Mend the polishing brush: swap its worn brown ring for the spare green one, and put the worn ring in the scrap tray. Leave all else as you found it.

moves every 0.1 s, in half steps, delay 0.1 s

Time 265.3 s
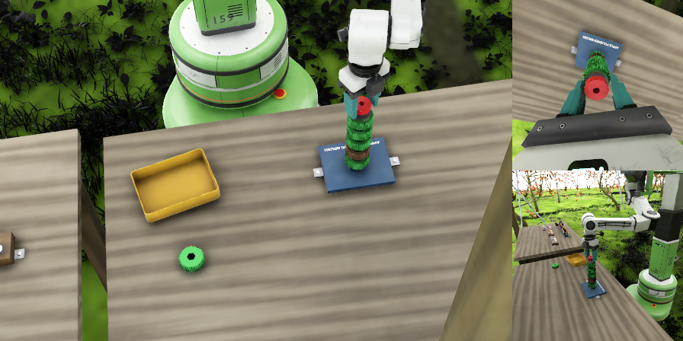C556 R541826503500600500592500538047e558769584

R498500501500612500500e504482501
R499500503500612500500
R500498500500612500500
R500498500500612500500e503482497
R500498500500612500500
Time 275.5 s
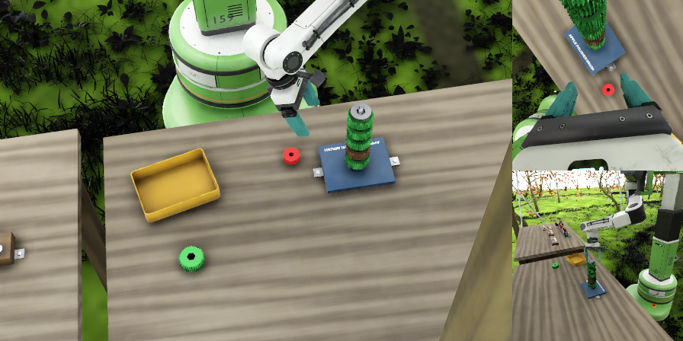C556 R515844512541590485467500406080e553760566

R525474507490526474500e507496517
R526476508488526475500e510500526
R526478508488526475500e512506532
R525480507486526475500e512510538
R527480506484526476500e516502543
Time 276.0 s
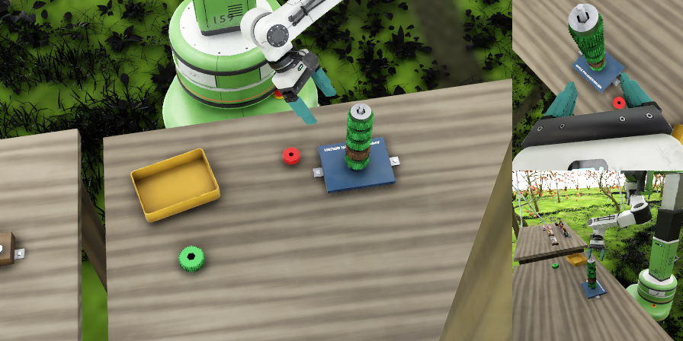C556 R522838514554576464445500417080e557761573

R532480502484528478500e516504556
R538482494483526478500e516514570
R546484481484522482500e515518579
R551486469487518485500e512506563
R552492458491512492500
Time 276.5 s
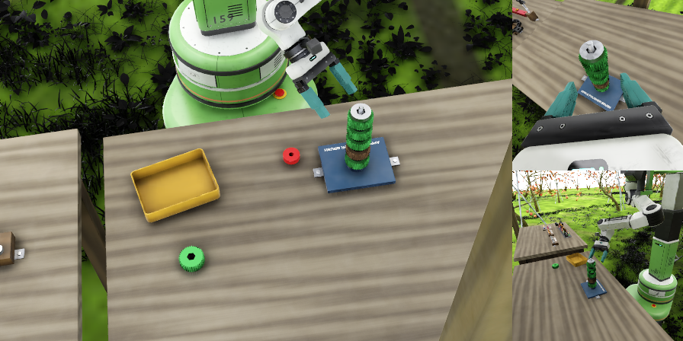C556 R533833511556559442428500431080e561763590

R548496453e502496514
R541498457e499516515
R532500469e499514511
R517498482e498506501
R506498494
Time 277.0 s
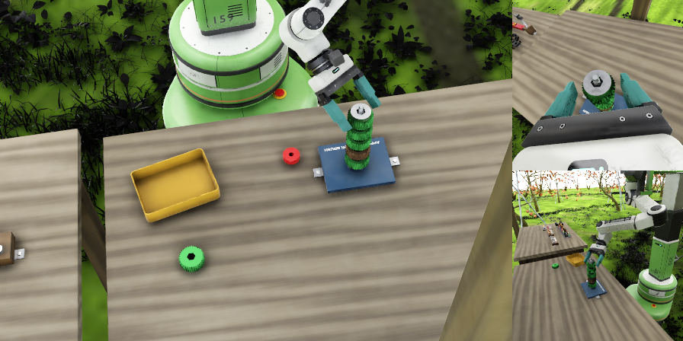C556 R542833501556558440427500432080e561764593

hold
hold
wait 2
Re495528516
Re490554535
R498500501e484570543
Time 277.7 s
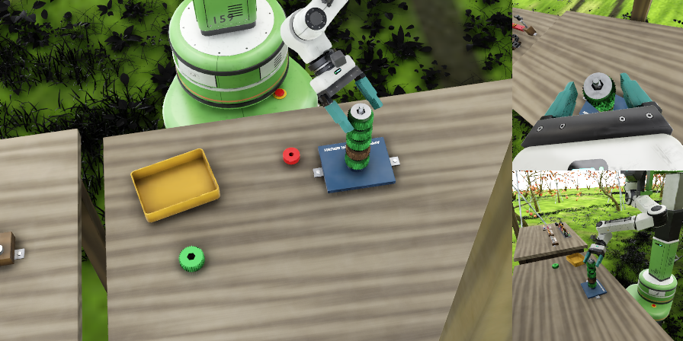C556 R543833501555558440427500432080e560769597

Re479572540
Re477570539
Re472570536
Re467570534
Re469560527
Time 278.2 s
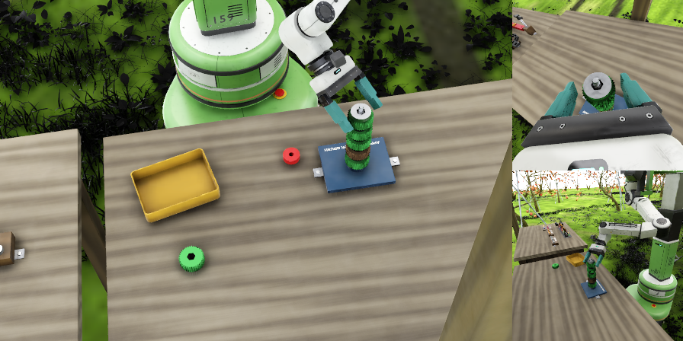C556 R542833501555558440427500432080e553788607

hold
hold
R500498500499500498469
hold
R500500500
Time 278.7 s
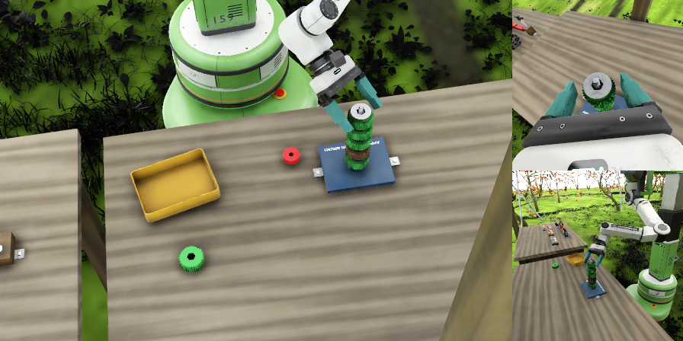C556 R542833501556557440427500432080e551792609

hold
hold
hold
hold
hold
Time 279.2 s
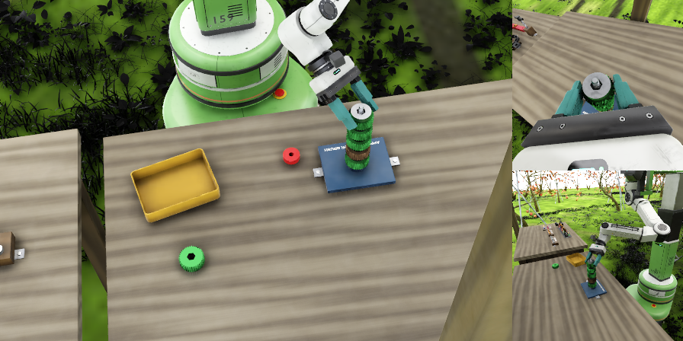C556 R542833501556557440427500432055e551792609

R501498502500500500492
R501488502
R501472502
R501448502e509482495
R501426502e512474492
R508424504500498500500e515470493
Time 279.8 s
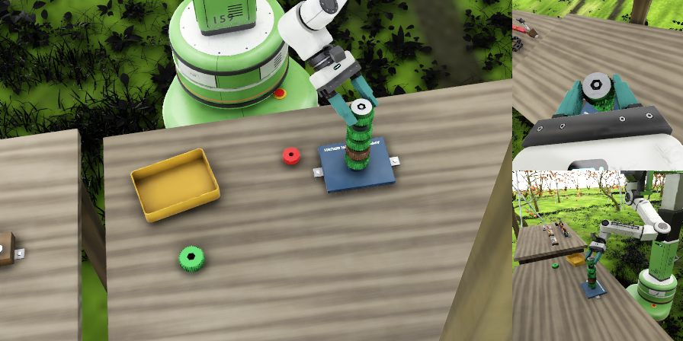C556 R542825501556557440427500432055e553788608

R514440506
R533470510500496500500
R554500516500494500500
R567522520500492500500
R573532525499490498500
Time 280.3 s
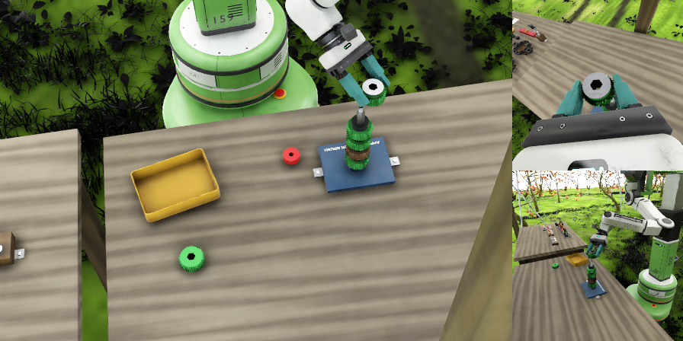C556 R551817504558558442429500429055e555783613

R576536526499490498500
R575540524500492500500e490510541
R573544523500492500500
R568550522500492500500
R561558520498492501500
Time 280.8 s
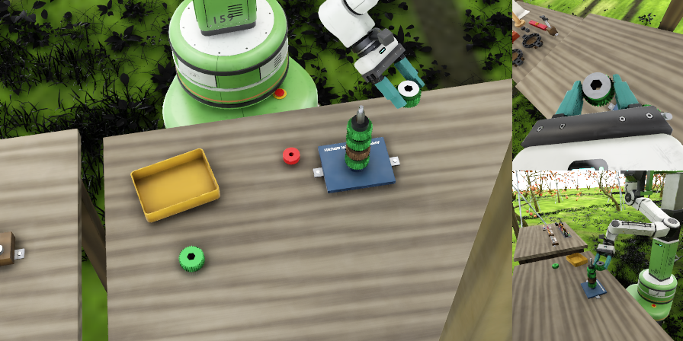C556 R571828510563557447435501424055e553785623

R554566518498494501500
R545572515500494500500
R533578512
R521584508500498500500e476542497
R514586506499498498500
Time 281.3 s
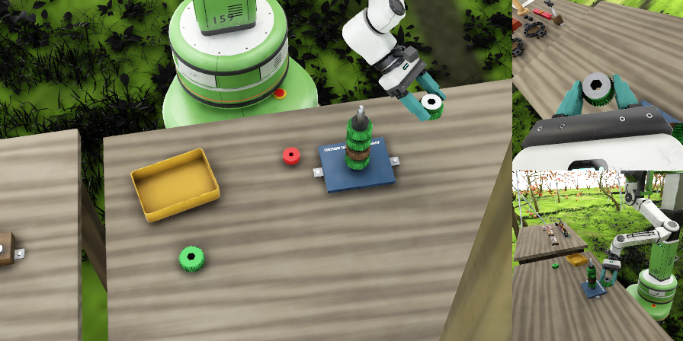C556 R584847514565557450439500421055e548793624

R508588504
R503586501
R498578501
R498566501
R498548501
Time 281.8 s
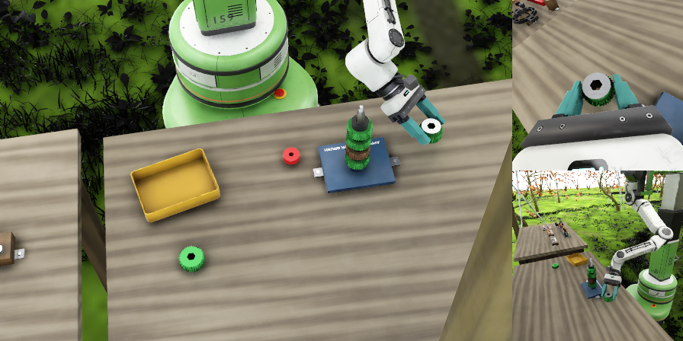C556 R585870514566556450440500420055e542804620

R500532500
R500522500
R501518502500500500525
R498512501
hold
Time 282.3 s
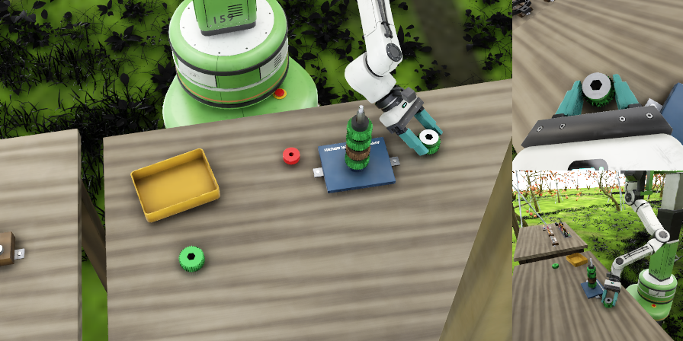C556 R585878515566557450440500420055e540806619

R500500500
hold
R500500500
hold
hold
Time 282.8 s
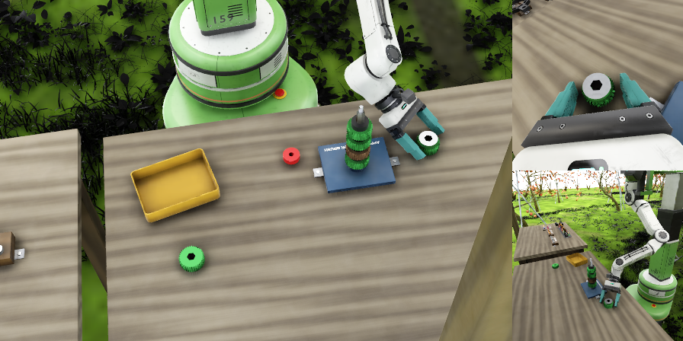C556 R585878514566557450440500420080e540806619

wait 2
R488486508e494502514
R475470519e493498532
R460452532e495490550
R448438540e496484558
R438430543e494482561
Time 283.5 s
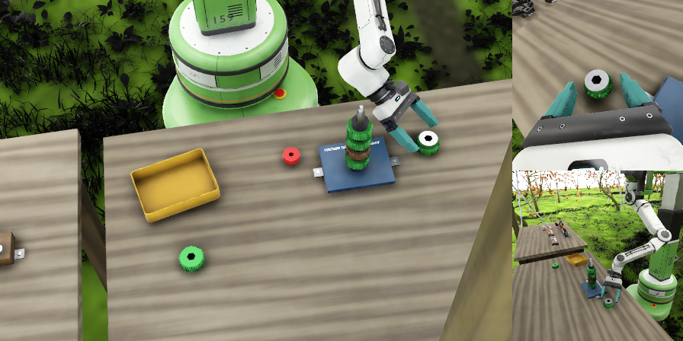C556 R579871519566556450440500420080e539805628

R433428540e492484555
R425434528501502502500e493488542
R419438516501506502500e494492527
R411446499500508500500e495500510
R407452486500510500500e497510490
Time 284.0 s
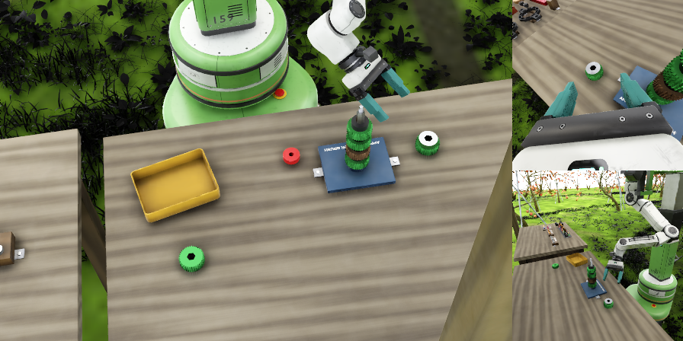C556 R559853527564557448437500422080e537802638

R404462470500512500500e497518472
R408470462502514499500e497524459
R420474454502512499500e499526450
R438478451500510500500e499524446
R474484445500508500500e504516446
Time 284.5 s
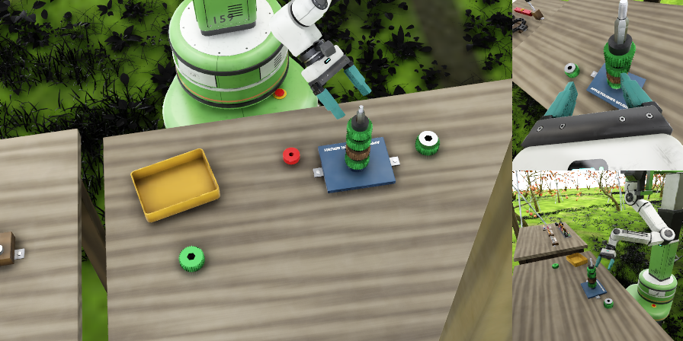C556 R536844518558557442429500429080e537808627

R509490443500506500500e509508451
R532496443e512500458
R539498452e512496465
R538498461e510494472
R530498469
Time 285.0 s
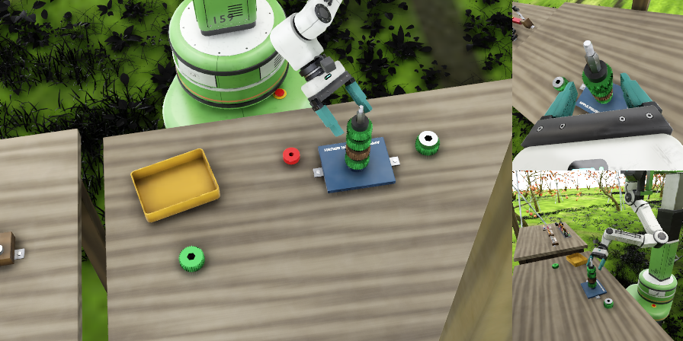C556 R540842504556558440427500432080e539808616

R515500482
R504500494
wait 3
R500500500500500500469
hold
hold
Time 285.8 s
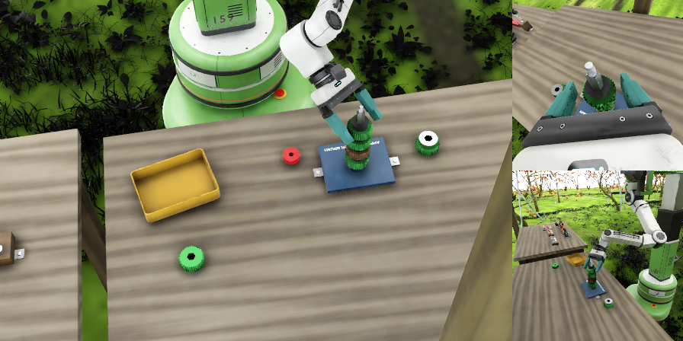C556 R543842500556558440427500432080e540808614

hold
hold
hold
hold
hold
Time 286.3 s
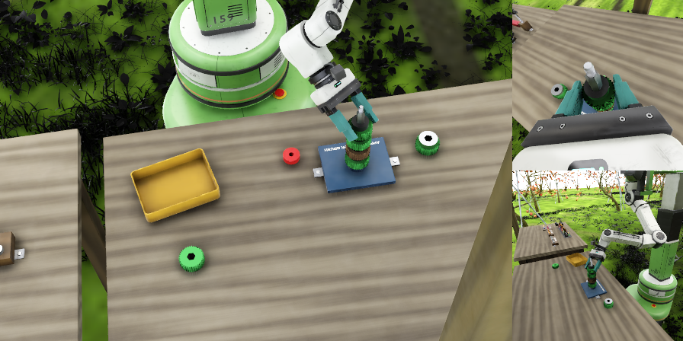C556 R543842500556557440427500432055e540808614

R501490502500500500492
R501472502
R501450502
R503428501
R503414501e521476487
R503410501
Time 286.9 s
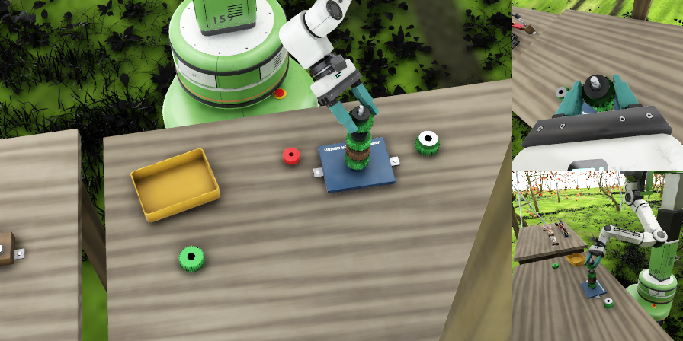C556 R543830500555558440427500432055e544803612

R499420498
R491436490
R480464477500504500500
R467494462500506500500
R459516450500508500500
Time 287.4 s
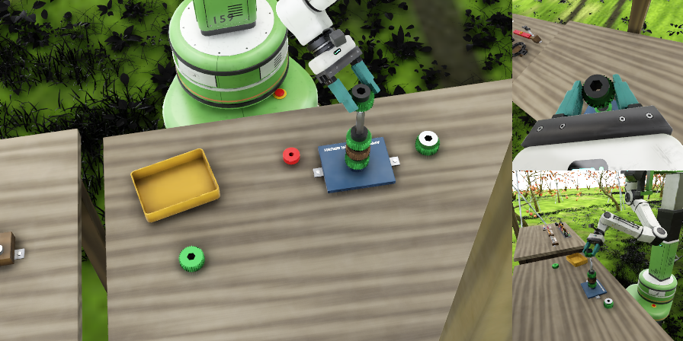C556 R540815497555558439426500433055e548798603

R452528442498508501500e482520445
R449532441498510501500e478522446
R449532441499510498500e478518446
R452534442499510498500
R452538442500508500500
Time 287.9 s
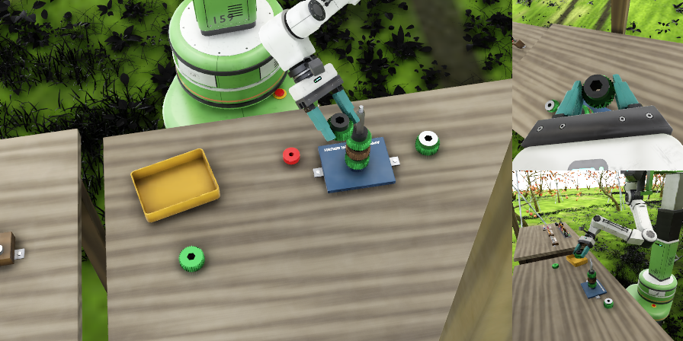C556 R527823481550557435420500439055e542803588

R453542446500508500500
R457548451498508501500
R463556457498508501500
R467564462500506500500
R471572469500506500500
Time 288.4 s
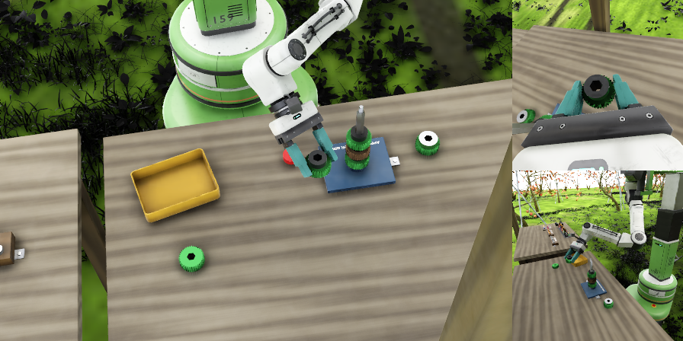C556 R516836468545557432416500445055e535807578

R478576478
R487578485e470528499
R493580492500502500500e472528503
R494580496e474526504
R497580499
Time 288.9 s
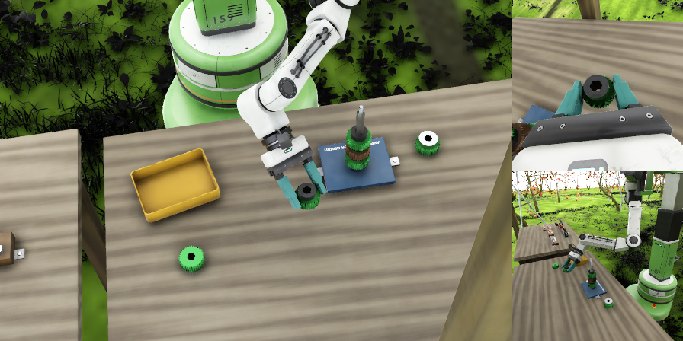C556 R512858463543557430415500447055e528814577

R498574501
R499562503
R501546502
R501532502
R500522500
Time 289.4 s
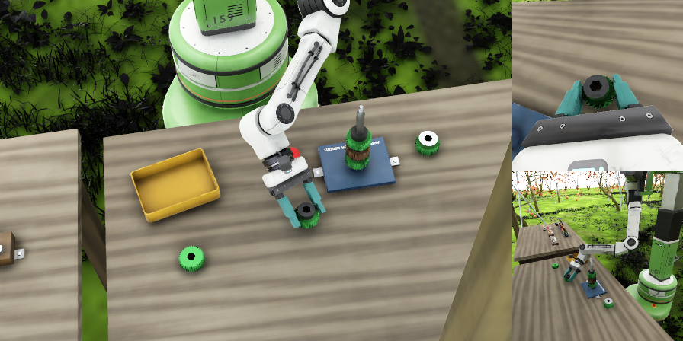C556 R512875463543557430415500447055e523818577

R500518500
R500514500500500500525
hold
hold
hold
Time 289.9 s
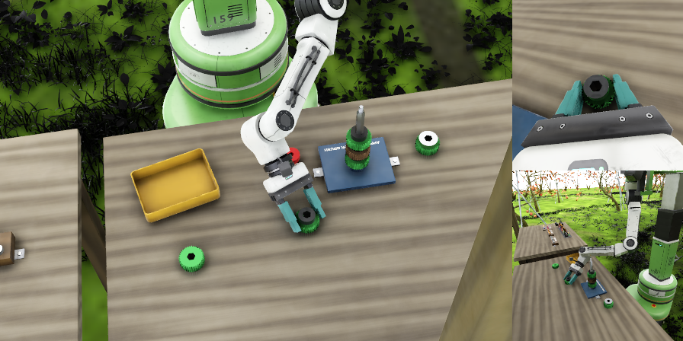C556 R512878463543557430415500448057e522819576

hold
hold
hold
hold
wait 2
R494482508
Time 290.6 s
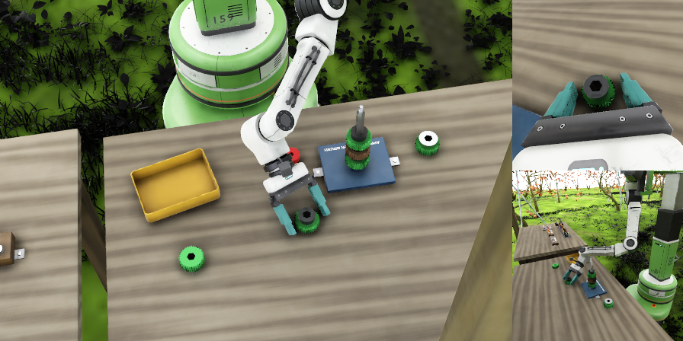C556 R512878463543557430415500447080e522819576

R490460520
R490438541500498500500
R498428559500496500500
R512438578500494500500e528496569
R529456589500490500500
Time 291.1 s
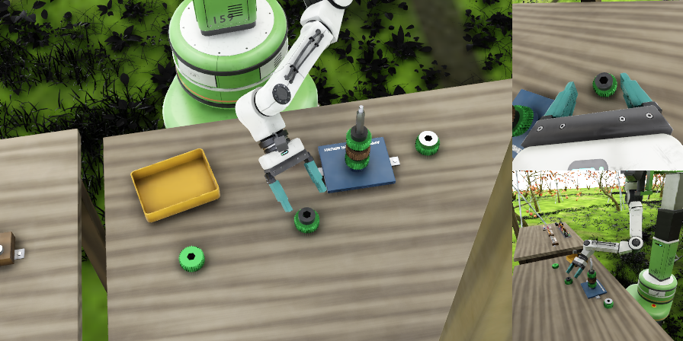C556 R511864476545557431416500445080e528817588

R540466597500488500500
R545472599500488500500
R545474599502488499500e528478586
R544474597502486499500e523476585
R548474590500488500500e521470579
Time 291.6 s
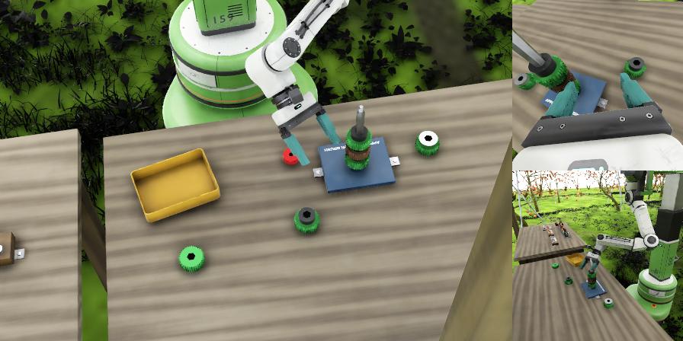C556 R522856502552557436422500437080e536812610

R551478574500488500500e520468569
R555484535e517474539
R558490496502494499500
R555496470
R547498456
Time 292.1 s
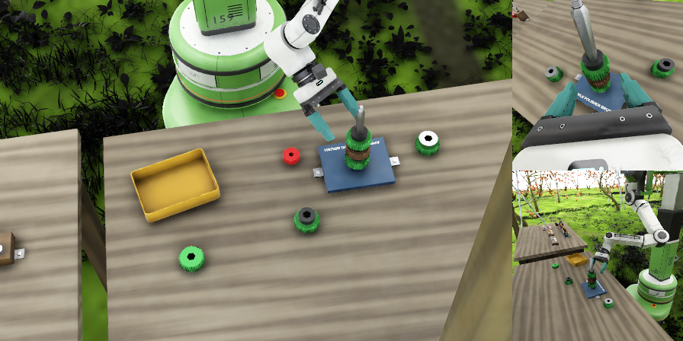C556 R536852508556558440427500432080e541806618

R541498457
R531498467
R517498482
hold
hold
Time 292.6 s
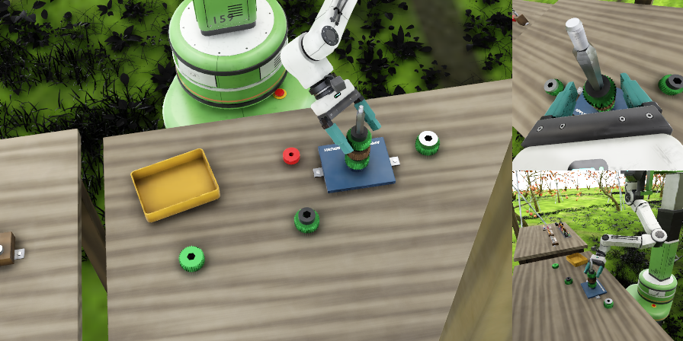C556 R543852500556558440427500432080e543804612

hold
hold
R500500500498500501469
hold
R500500500500500500500
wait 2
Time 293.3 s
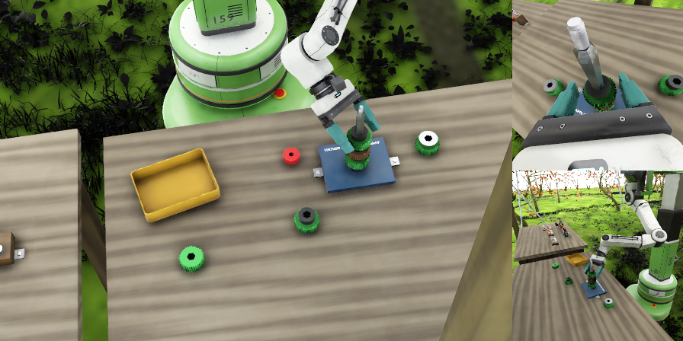C556 R543852500556557440427500432066e543804612

hold
hold
hold
R501490502500500500492
R501474502e503494503
R501450504e509486501
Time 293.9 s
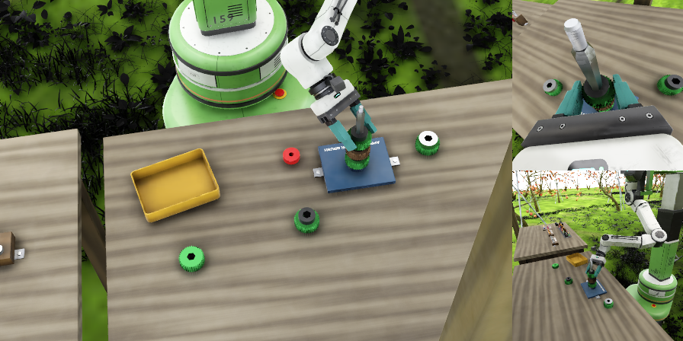C556 R543850500555557440427500432055e543804612

R503428503e516476499
R503414501e523470495
R503410501e524466490
R503410503e522466489
R503408503e521464487
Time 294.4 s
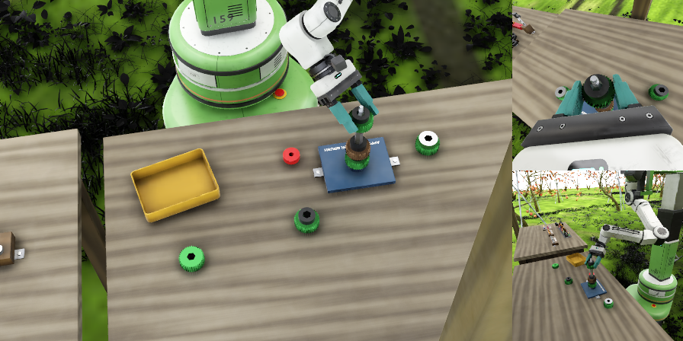C556 R543831500555558440427499432055e549796610

R498418501e520468483
R484436497500502500500e515476476
R467466488500504500500e507492468
R447498479500508500500e494510462
R431520474499510498500
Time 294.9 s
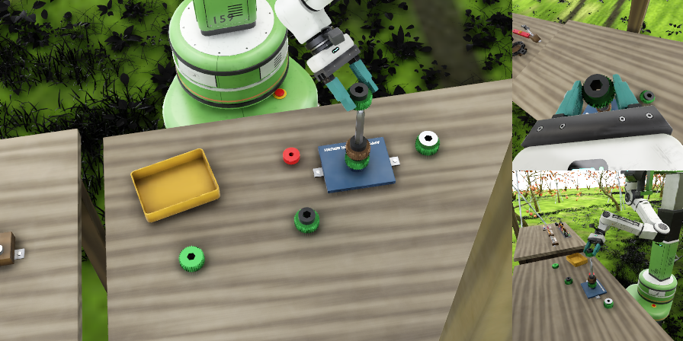C556 R538815499554558439425500434055e551792604

R422532473499510498500
R422536473500510500500
R422540473500512500500
R424542474500512500500e470534459
R427548475500510500500
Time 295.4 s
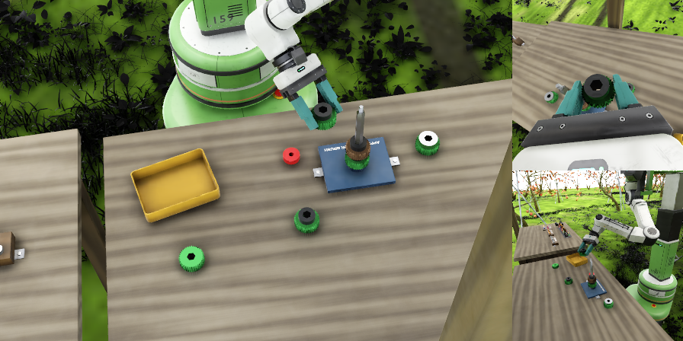C556 R518825492548557434419500441055e545800591

R432556478500508500500
R441564479500508500500
R450572482499508503500
R462578487498506501500
R472584492500504500500e471530501
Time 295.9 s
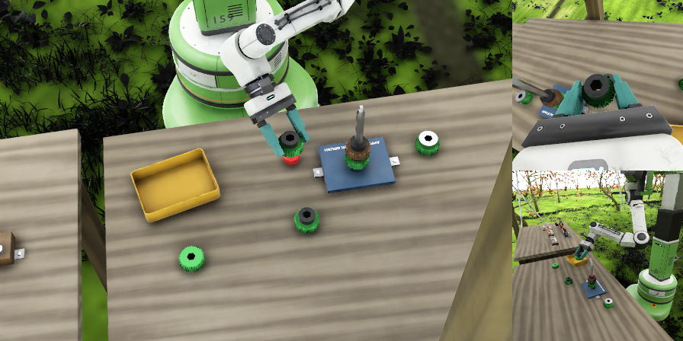C556 R502842486543557430415500447055e537808585

R482586495e472530505
R491588499e477526507
R496590499e479522507
R498582501e481520506
R501568502e482518504
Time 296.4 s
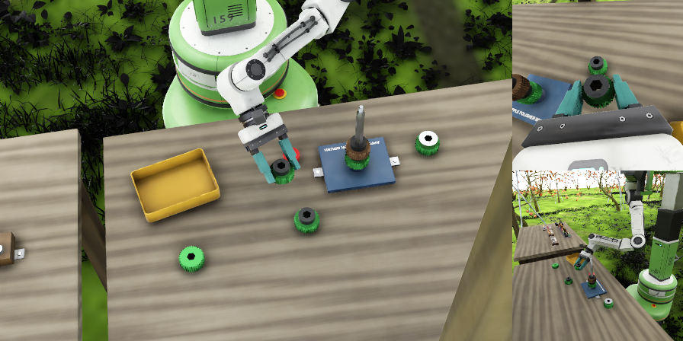C556 R498866485542557430414500448055e530815586

R501550502e486514502
R501534502e490508501
R500524500e494506500
R498520501e494504500
R498514501500502500525e496504501
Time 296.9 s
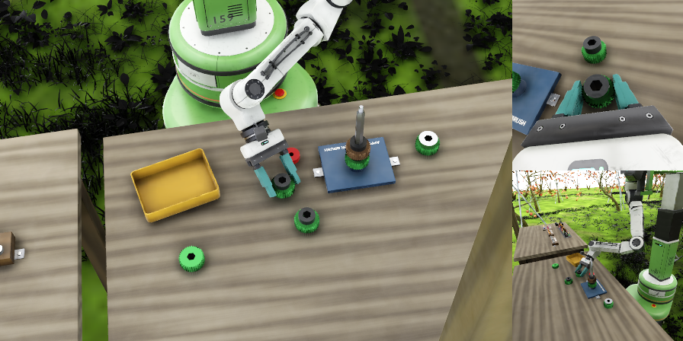C556 R498877485542557430414500448055e528818586

hold
R500500500500500500500
hold
hold
hold
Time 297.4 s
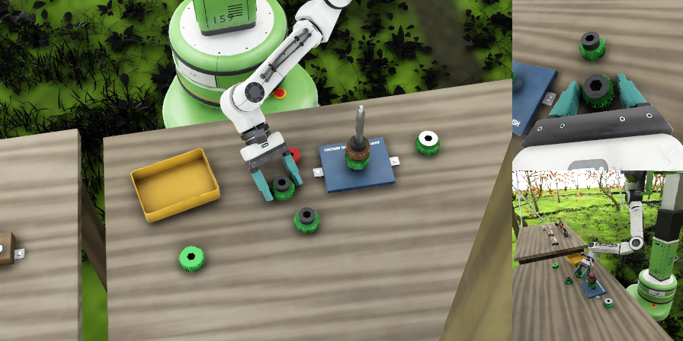C556 R498878485542557429414500449078e527818586

hold
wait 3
R497480509
R492460521500500500490
R497440537500498500500
R512430551500494500500
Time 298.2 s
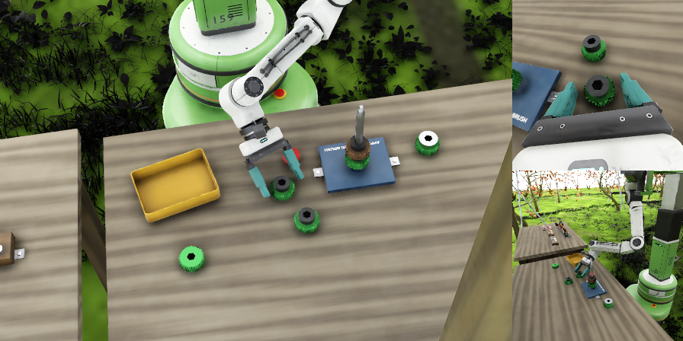C556 R497873488542557430414500449080e531816589

R542438560500490500500e537472551
R570456566500486500500e541468562
R587470567500484500500e541462569
R590476565500484500500e539458569
R590478559500484500500e534458567
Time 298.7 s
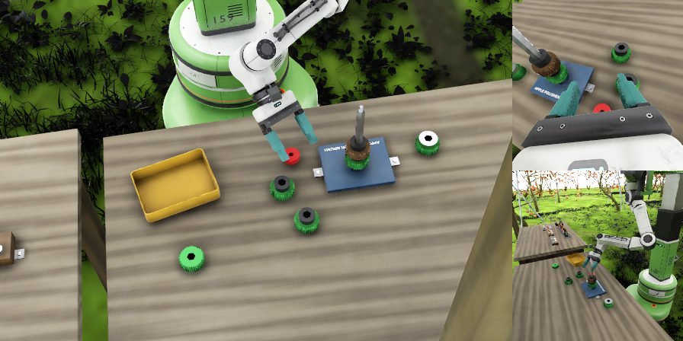C556 R513860505549557434420499440070e542806605

R589480547502484499500e529460556
R583484515502488499500e523466532
R575488484500494500500e517474507
R564496463
R552498454
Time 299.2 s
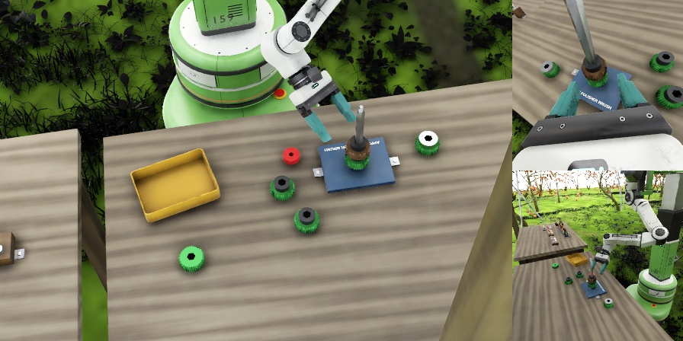C556 R535856509555558440426500432070e548798612

R540498456
R531498467
R517498482
hold
hold
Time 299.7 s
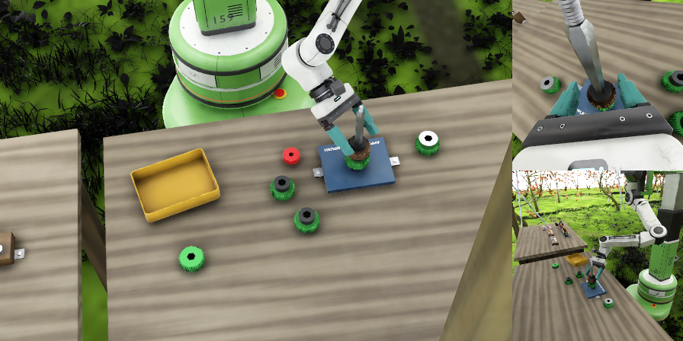C556 R543856501555558440426500432070e549796606

hold
hold
R500500500500500500461
hold
hold
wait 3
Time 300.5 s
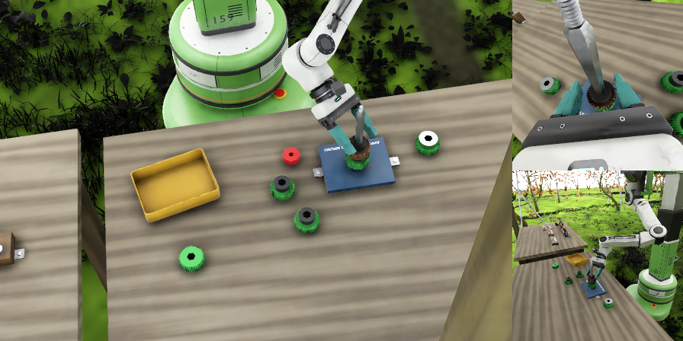C556 R543856501555558440426500432050e549796606

hold
hold
hold
R503500501500498500493
R503488503
R503466503
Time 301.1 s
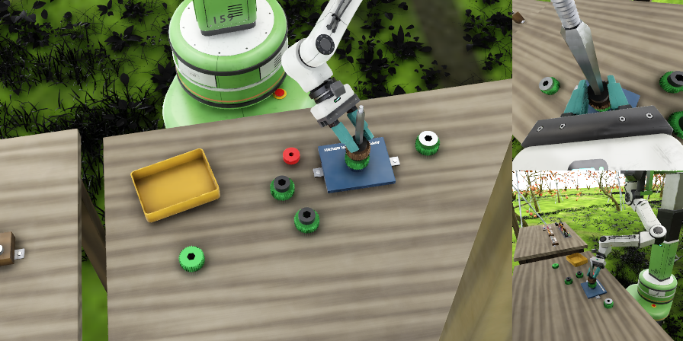C556 R543856500555558440427499432037e549796606

R503440503501500497504
R503418503e518468503
R503406503
R503404503
R503402503
